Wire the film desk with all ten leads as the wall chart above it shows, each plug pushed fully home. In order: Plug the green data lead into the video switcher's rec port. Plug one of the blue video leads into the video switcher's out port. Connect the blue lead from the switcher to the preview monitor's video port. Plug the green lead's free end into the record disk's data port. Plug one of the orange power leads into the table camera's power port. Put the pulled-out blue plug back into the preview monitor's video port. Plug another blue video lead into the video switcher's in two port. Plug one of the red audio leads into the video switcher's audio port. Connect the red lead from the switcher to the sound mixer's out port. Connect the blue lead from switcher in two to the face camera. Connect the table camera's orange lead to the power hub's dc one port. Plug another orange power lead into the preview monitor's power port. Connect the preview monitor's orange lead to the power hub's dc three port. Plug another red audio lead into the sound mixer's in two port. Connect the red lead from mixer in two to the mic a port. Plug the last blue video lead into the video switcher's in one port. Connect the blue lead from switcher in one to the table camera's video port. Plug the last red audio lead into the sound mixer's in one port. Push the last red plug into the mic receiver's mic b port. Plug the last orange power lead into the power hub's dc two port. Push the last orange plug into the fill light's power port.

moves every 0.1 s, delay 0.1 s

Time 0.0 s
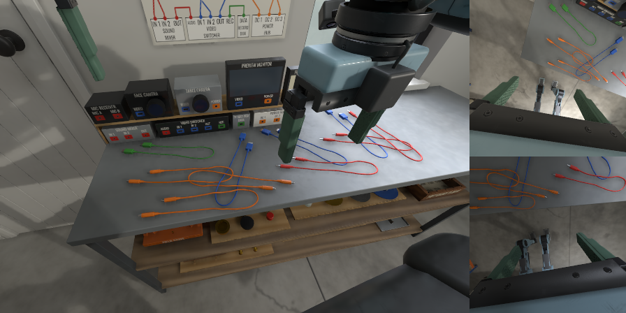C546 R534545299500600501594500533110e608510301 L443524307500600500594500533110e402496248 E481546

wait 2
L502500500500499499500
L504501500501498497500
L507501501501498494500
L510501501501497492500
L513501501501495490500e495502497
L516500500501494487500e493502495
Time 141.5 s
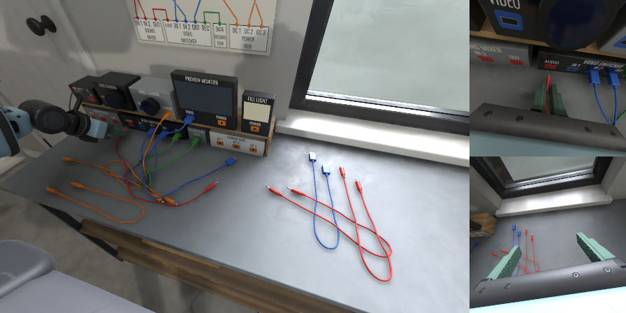C546 R610542290510571570599500485110e640535191 L404602380528573563592500460009e365539276 E517546

hold
hold
L500500499
hold
L499500499
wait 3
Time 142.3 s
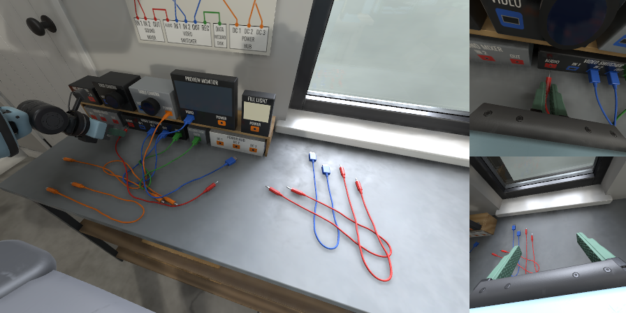C546 R610542290510571570599500485110e640535191 L404602380528573563592500460009e365539276 E517546

L501499501501500500500
L502497502502500499500
L503495502502500499500
L503496502502501499500
L503497504
L502499505501500500500
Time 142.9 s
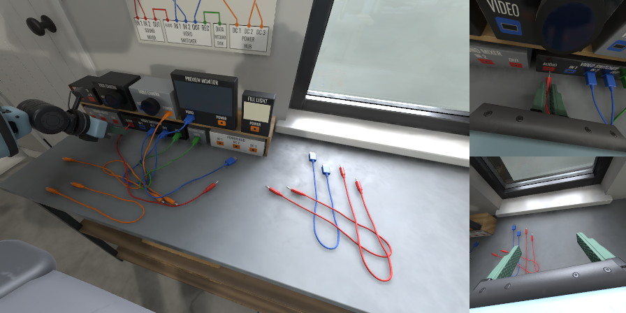C546 R610542290510571570599500485110e640535191 L405600381529570565591500459009e365539276 E517546

L502499505
L501500505
L501500506
L502499507
L503498509
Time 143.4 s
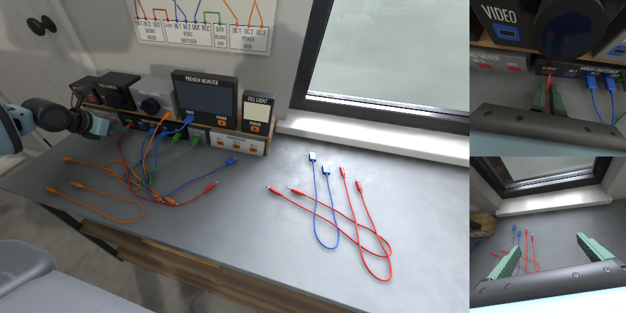C546 R610542290510571570599500485110e640535192 L405601383529571564591500459009e367538278 E517546

L504497510
L504496512
L505495512
L504496511
L505495513
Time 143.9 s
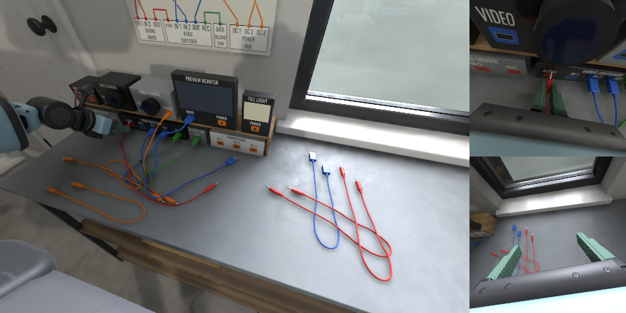C546 R610542290510571570599500485110e640535192 L406601385529571564591500459009e368538280 E517546

L505495514
L505495514
L505495514
L506496514
L500501501500500500500
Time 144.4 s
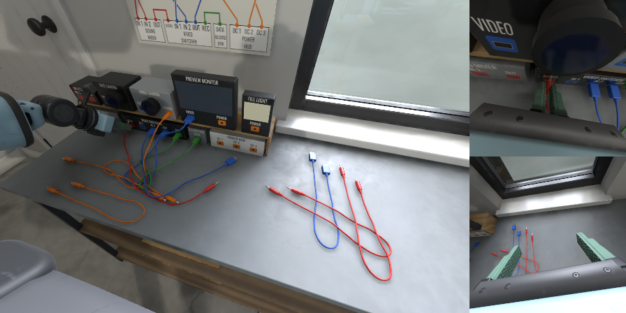C546 R610542290510571570599500485110e640535192 L407601388529571564591500459010e370538283 E517546

hold
hold
hold
hold
hold
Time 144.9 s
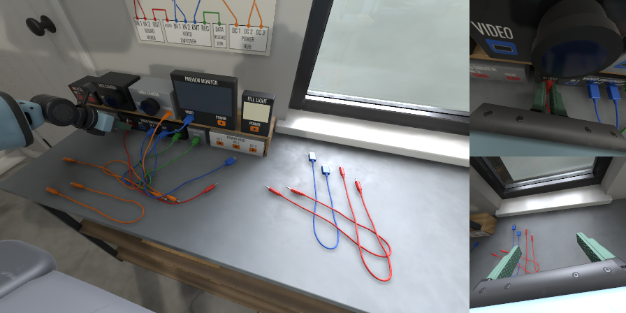C546 R610542290510571570599500485110e640535192 L406601387529571564591500459009e369538282 E517546

L500503499
L499502493500499500500
L496502487500497500500
L494502481499496500500
L493502478499495500500
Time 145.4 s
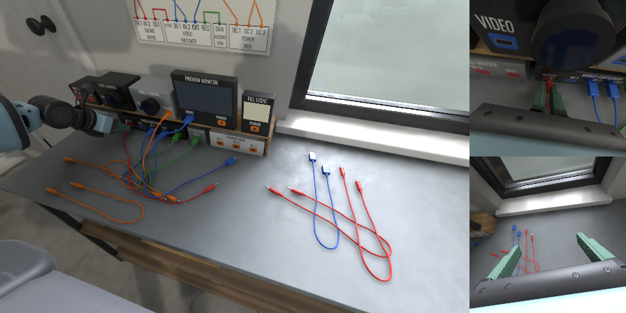C546 R610542290510571570599500485110e640535191 L405601384527571566592500462009e366539278 E517546

L492502477499495500500
L493502478500496500500
L494502481500496500500
L495502485499497500500
L497502491
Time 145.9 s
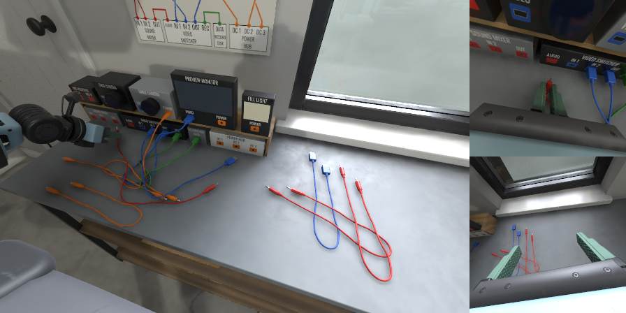C546 R610542290510571570599500485110e640535191 L402601374522570568595500469009e361541268 E517546

hold
hold
hold
L500503500500499501500
L500504501
L500505502
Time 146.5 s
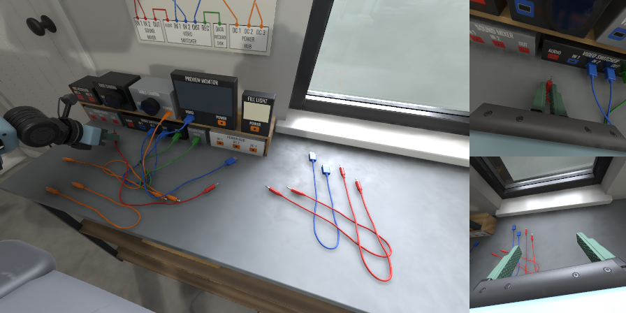C546 R610542290510571570599500485110e640535191 L402601373521570568596500471009e361541268 E517546

L500506503499500500500
L500506504
L500506504
L500501500500500500500
L499502498
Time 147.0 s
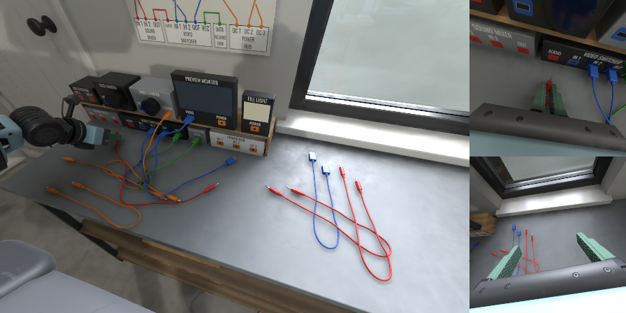C546 R610542290510571570599500485110e640535192 L402602374521571567596500470009e361541269 E517546

hold
hold
hold
hold
L500500500500500500500
hold
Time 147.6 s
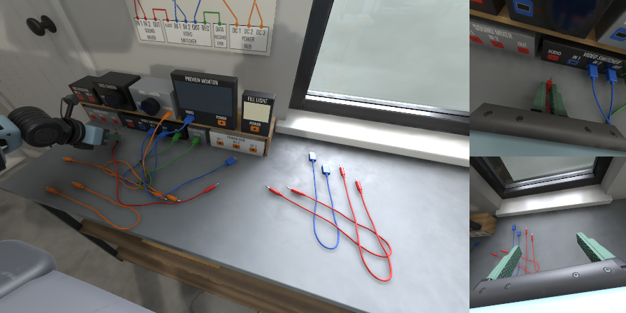C546 R610542290510571570599500485110e640535191 L402601373521570568596500470009e361541268 E517546

L500502500
hold
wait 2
L500500500
hold
hold
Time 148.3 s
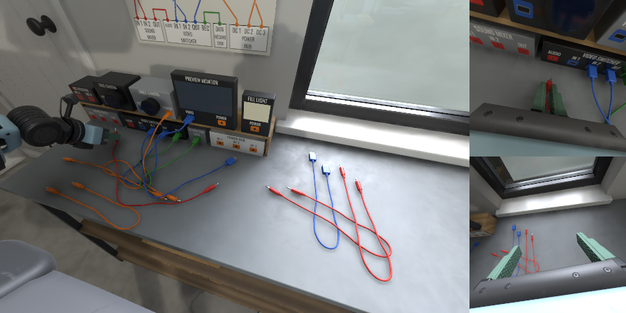C546 R610542290510571570599500485110e640535191 L402601373521570568596500470009e361541268 E517546

hold
L500501500500500500515
hold
hold
hold
hold
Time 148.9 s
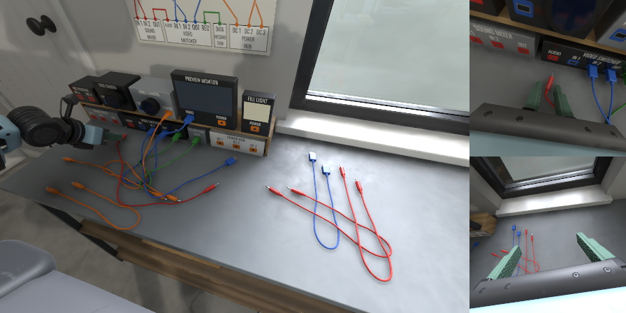C546 R610542290510571570599500485110e640535191 L402601373521570568596500470024e361541268 E517546

L500501500
L499504500499500501500
L499504499
hold
hold
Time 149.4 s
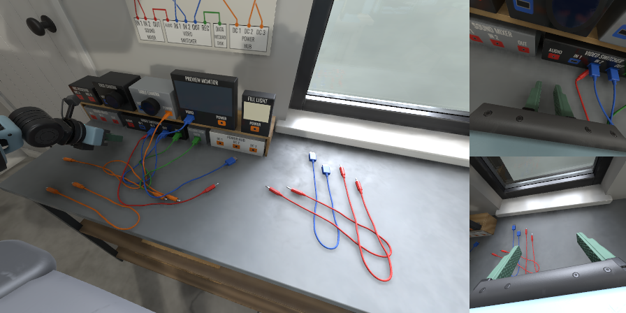C546 R610542290510571570599500485110e640535191 L402602373520571567596500470024e361541269 E517546

hold
hold
hold
L501500501
hold
hold
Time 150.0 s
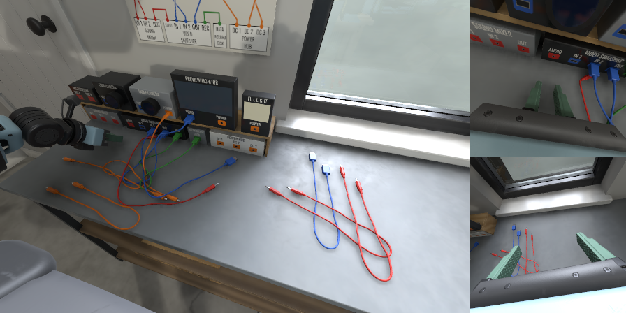C546 R610542290510571570599500485110e640535191 L402602373520571567596500470024e361541269 E517546

hold
L506493497500500500492
L514487494499499500500
L521487490497498501500
L526491487495497501500
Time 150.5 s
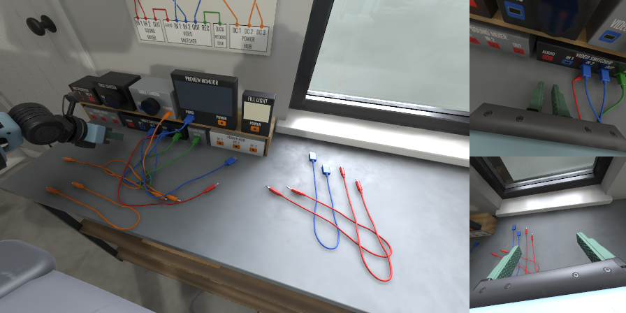C546 R610542290510571570599500485110e640535191 L409598370519573566596500472016e361540269 E517546

L528496487493495501500
L526502487492495502500
L521504489493495502500
L515503491495496501500
L508502495
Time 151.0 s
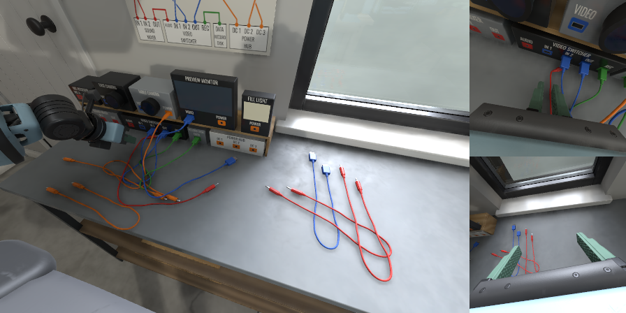C546 R610542290510571570599500485110e640535191 L420598364512580558598500480016e364539275 E517546

L503501498499500500500
L500500500499500500500
hold
hold
L501504500
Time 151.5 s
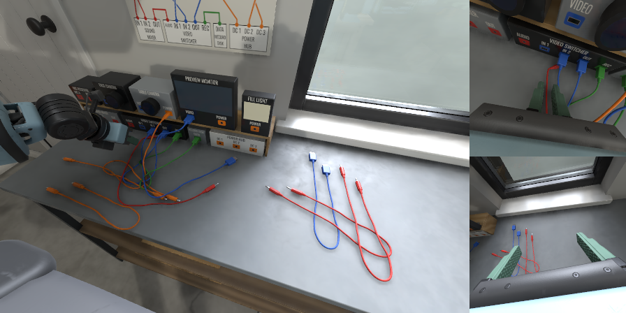C546 R610542290510571570599500485110e640535191 L420598364512581558598500481016e365538275 E517546

L501507500
L501508500
L501508500
L500508500
L500507500
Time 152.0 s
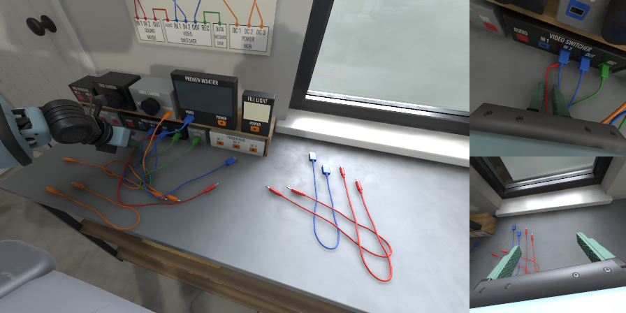C546 R610542290510571570599500485110e640535191 L421603364511581558598500481016e365539276 E517546

L500506500
L500505500
L500503500
hold
hold
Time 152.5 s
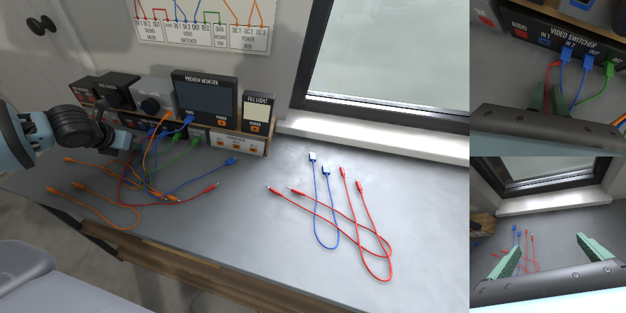C546 R610542290510571570599500485110e640535191 L421604364512581558598500481016e366539277 E517546

L500500500500500500483
hold
hold
hold
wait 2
L499500499
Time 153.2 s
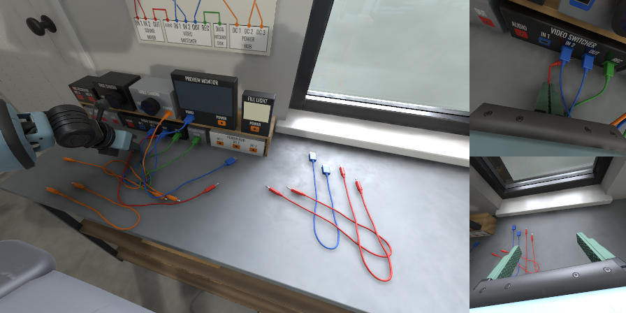C546 R610542290510571570599500485110e640535191 L421604364512581558598500481001e366539277 E517546

L493500498500498501500
L487499497500495501500
L482499496500492500500
L478499495500490500500
L475499495500489500500
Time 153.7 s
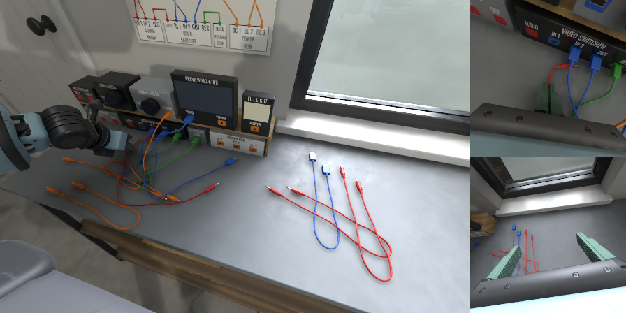C546 R610542290510571570599500485110e640535191 L413604362505581558600501491001e363540273 E517546

L474499495500488500500
L473500496500488500500
L473500497500488500500
L475500498500489500500
L479500498500490500500
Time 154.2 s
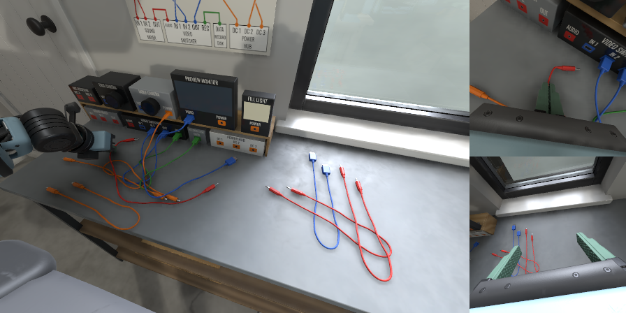C546 R610542290510571570599500485110e640535191 L399604360492581558599500513001e361541267 E517546

L483500499500492500500
L488500499500494501500
L494501499
hold
L499500500
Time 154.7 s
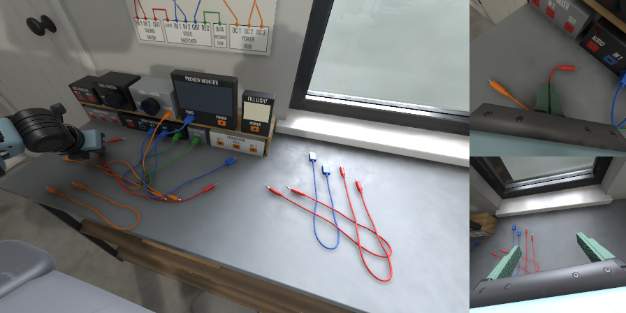C546 R610542290510571570599500485110e640535191 L394604360486581557598501522001e360541266 E517546

hold
hold
hold
L501500500500500499522
hold
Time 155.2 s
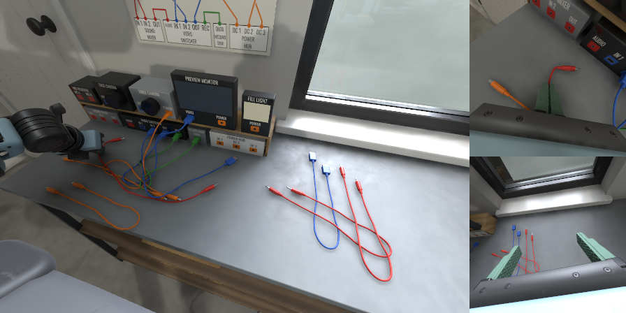C546 R610542290510571570599500485110e640535191 L394604360487581557598501522009e360541266 E517546

hold
hold
L500498500
L500485498500501500500
L500471497501503500500
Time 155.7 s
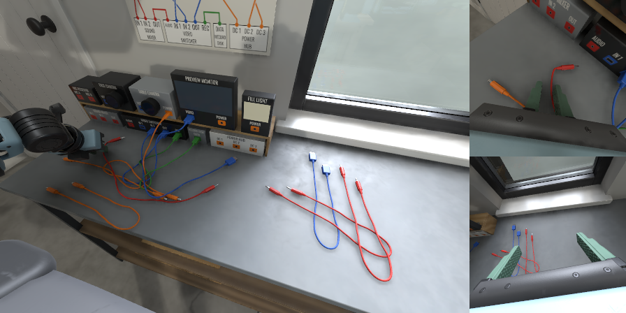C546 R610542290510571570599500485110e640535191 L394603360487581557598500522023e360541265 E517546

L500465499502511501500
L501468503502520501500
L500479508503526500500e496504487
L500490511503528499500e498504491
L500496511503528499500e500502496
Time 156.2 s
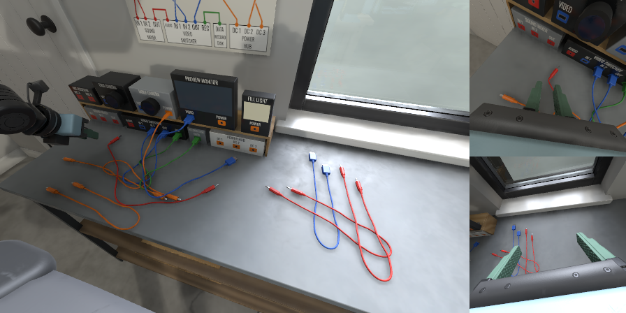C546 R610541289510571570599500485110e640535192 L394587362510579561599500485023e357541258 E517546

L500496510504528499500e501499501
L499498509503528499500e503498506
L499499509503528499500e504498511
L500498508503528499500
L500498508503529498500
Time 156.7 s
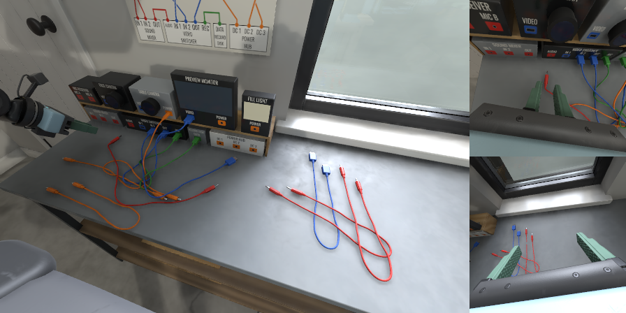C546 R610542290510571570599500485110e640535191 L394586367541575552578500438023e359541262 E517546

L501499508502529498500
L502503508502528498500
L505512508502525497500e520495538
L509524508502520497500e522499537
L510528507501512499500e518505525
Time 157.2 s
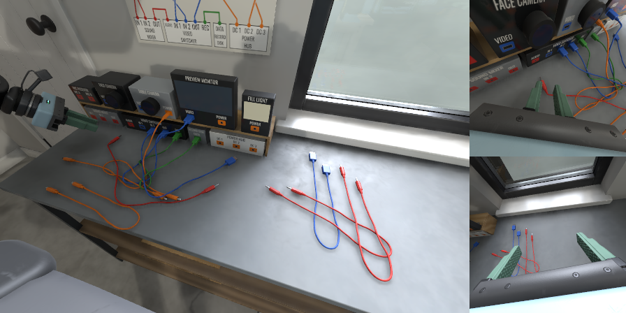C546 R610542290510571570599500485110e640535191 L396592371565570529541500409023e368538280 E517546

L508526505501505500500e511509515
L505515502e503507504
hold
L500501500
hold
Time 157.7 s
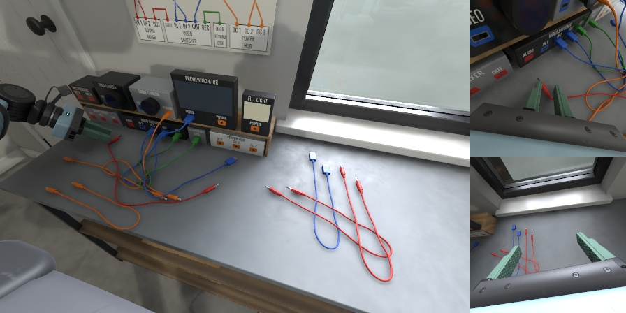C546 R610541289510571570599500485110e640535191 L398598372566570526537500407023e371541284 E517546

hold
L500500500500496500500
L500500500499492500500
L499500500499489500500
L499500500500486501500
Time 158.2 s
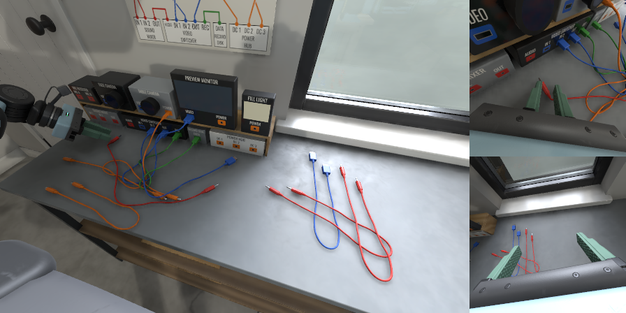C546 R610541290510571570599500485110e640535191 L398599373564570531544500410023e368540281 E517546

L499500499500484501500
L499500499500483500500
L498500500500483500500
L498500499500483500500
L498500499500483500500
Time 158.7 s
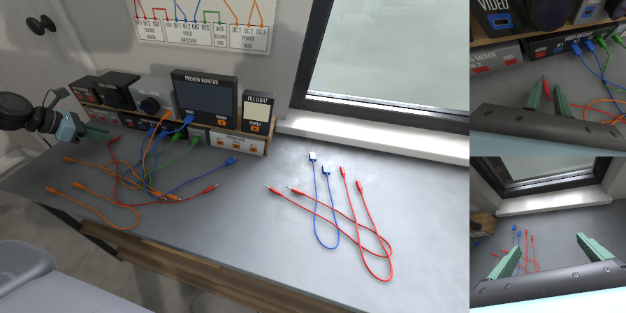C546 R610541290510571570599500485110e640535191 L397599372551571548569500427023e362541271 E517546

L498501499500483500500
L499501499500485500500
L499500499500487500500
L499500499500489500500
L499500499500492500500
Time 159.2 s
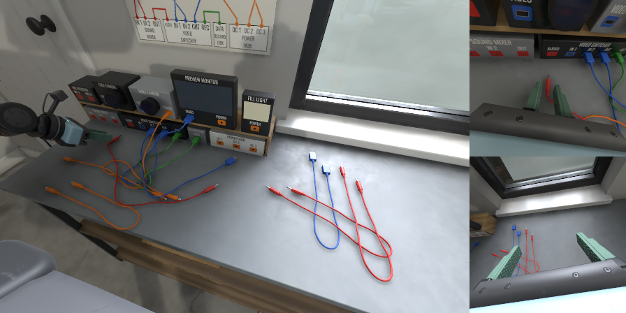C546 R610541290510571570599500485110e640535191 L396599372535571561586500449023e360541265 E517546

L499500500500495500500
hold
hold
hold
L501502499
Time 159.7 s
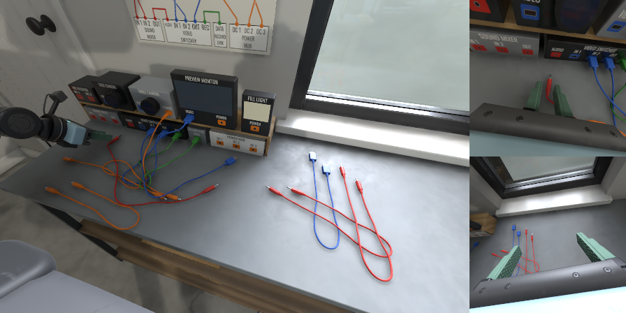C546 R610541290510571570599500485110e640535191 L396599372532571563589500455023e360541265 E517546

L502503499
L502504499500500499500
L502505500
L502506500
L501505500
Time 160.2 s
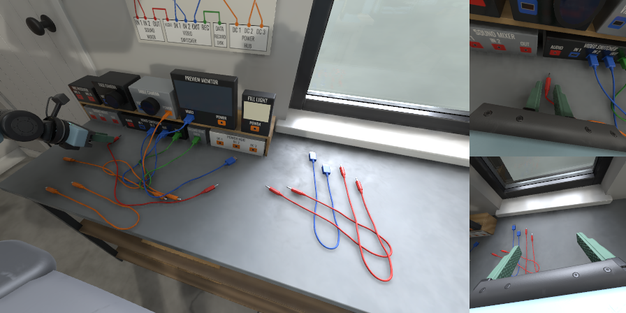C546 R610541290510571570599500485110e640535191 L397601371532571563589500455023e360541265 E517546

L501505501
L501505502500499500500
L501505502
L501504502
L502504503
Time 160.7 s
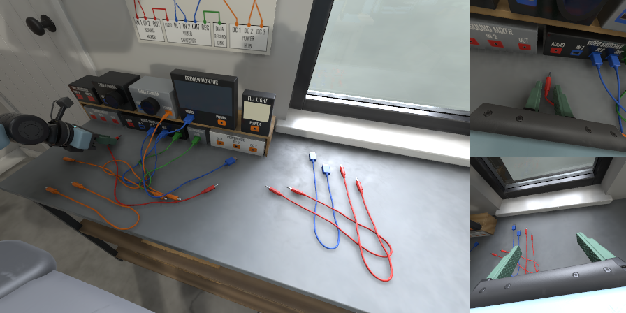C546 R610541290510571570599500485110e640535191 L398604372532571563590500456023e360542267 E517546

L502504503
L502504504
L502505504
L500501500
hold
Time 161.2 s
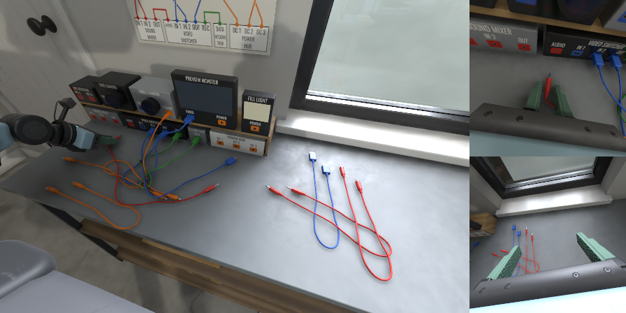C546 R610541290510571570599500485110e640535191 L398604373532571563590500456023e361541268 E517546

hold
hold
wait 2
L500501500500500500477
hold
hold
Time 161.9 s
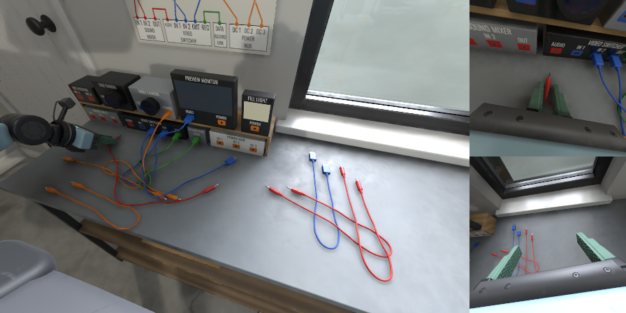C546 R610541290510571570599500485110e640535192 L398604373532571563590500456010e361542268 E517546

hold
L500495499
L499482497
L498467495
L498456493499498500500
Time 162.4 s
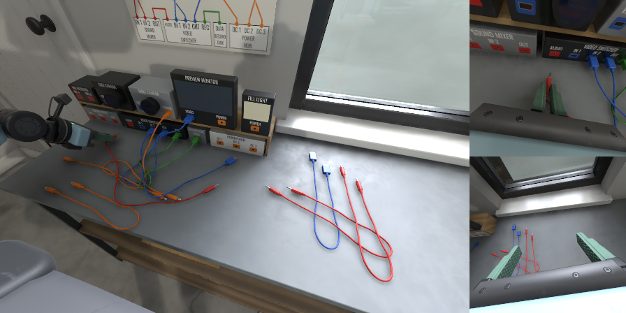C546 R610541290510571570599500485110e640535191 L398597371532571563590500456009e359541264 E517546

L503465496499494500500
L513492504499489500500
L518516513500489500500
L515527519500493500500
L509526518500497500500
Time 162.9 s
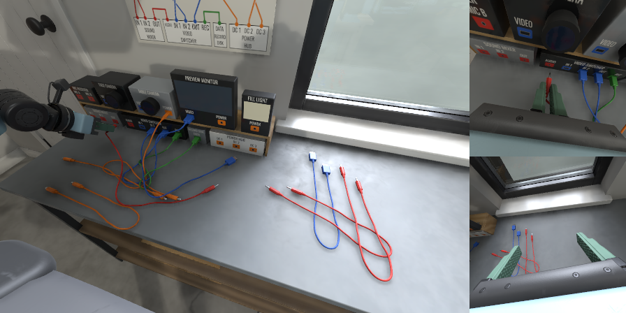C546 R610541289510571570599500485110e640535191 L404596376522572566595499470009e361540269 E517546

L505520515
L503513510
hold
hold
hold
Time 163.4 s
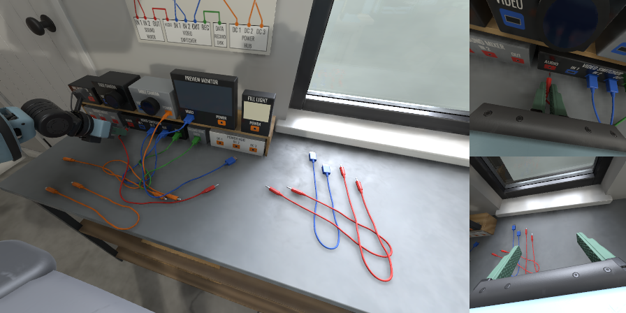C546 R610541290510571570599500485110e640535192 L405601379521571567595500470009e364541275 E517546

hold
hold
L499499502
L499498504500499501500
L500498505
L501499505
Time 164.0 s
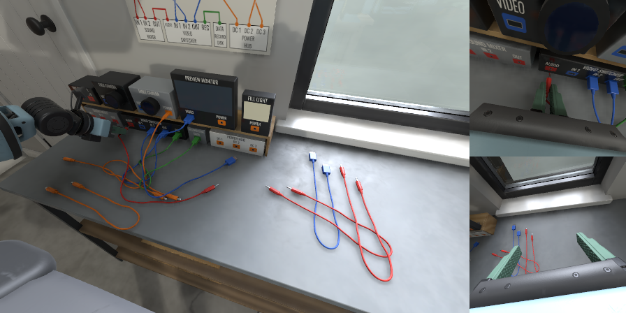C546 R610541290510571570599500485110e640535191 L405600381520572567596500471009e365541275 E517546

L502500505
L502500505
L501500505
L501500505
L501500505
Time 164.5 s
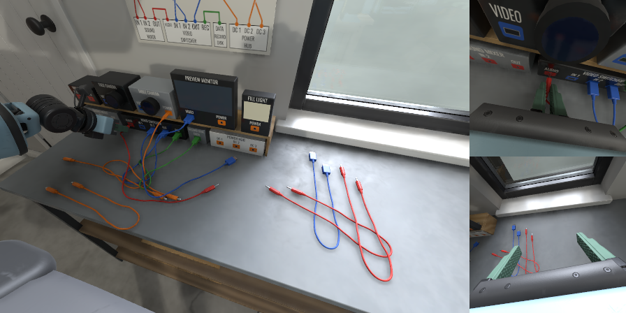C546 R610541290510571570599500485110e640535192 L405600383520572567596500470009e366541278 E517546

L502500506e503496505
L502501507
L502500508
L502500508
L502500509
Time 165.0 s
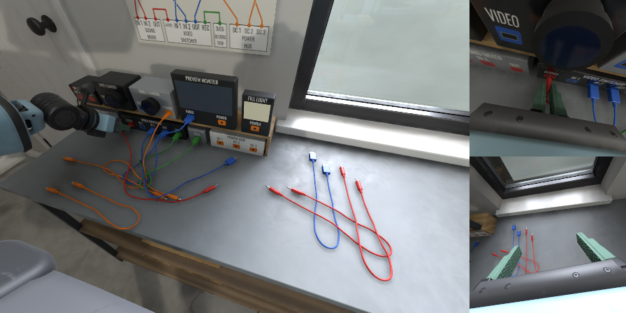C546 R610541290510571570599500485110e640535192 L406600385520573566596500470009e368540280 E517546

L503500511
L503500511
L500500501500500500500
L500500501502500500500
hold
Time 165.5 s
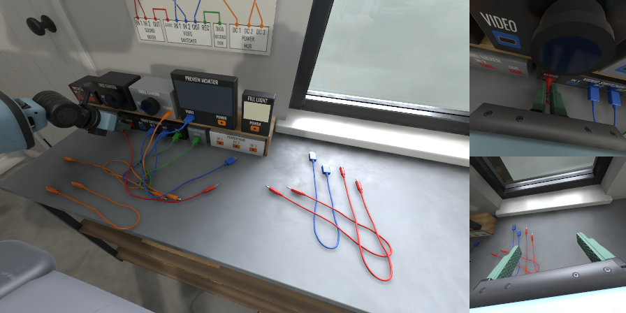C546 R610541290510571570599500485110e640535191 L406600386520572566596501471009e368540280 E517546

hold
L501500502500500499500
hold
L500500500500500500500
hold
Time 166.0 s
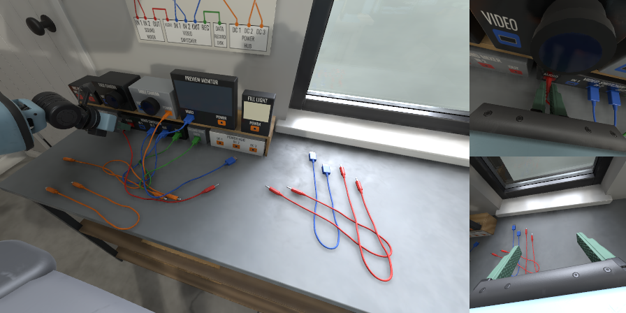C546 R610541290510571570599500485110e640535191 L406600386520572566596500471009e368540280 E517546

hold
hold
L500500500500500500518
hold
hold
hold
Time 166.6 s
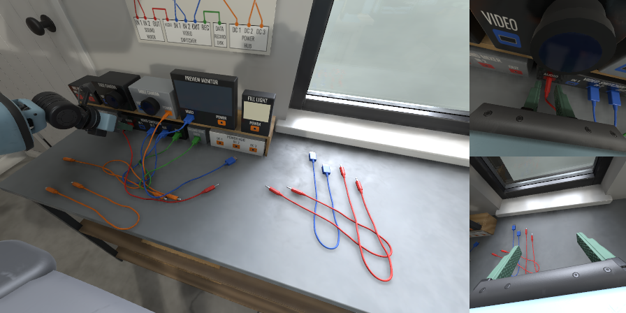C546 R610541290510571570599500485110e640535191 L406600386520572566596500471027e368540280 E517546

hold
L498492493501500500500
L495482484
L497473473501501500500
L501468465500503500500
L508467459500505500500
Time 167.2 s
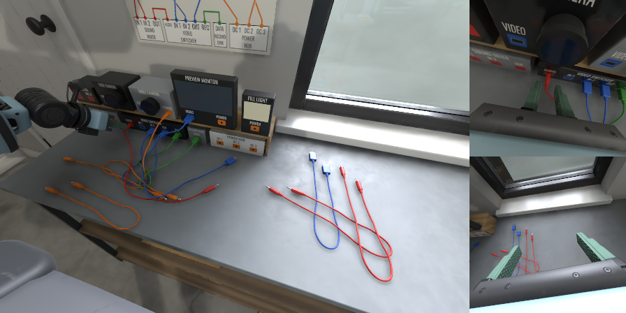C546 R610541290510571570599500485110e640535191 L405592377521571567595501470027e362540269 E517546

L516469456500506500500
L526474456500509500500
L535481457500511499500
L543490460500512499500
L549497463499513500500
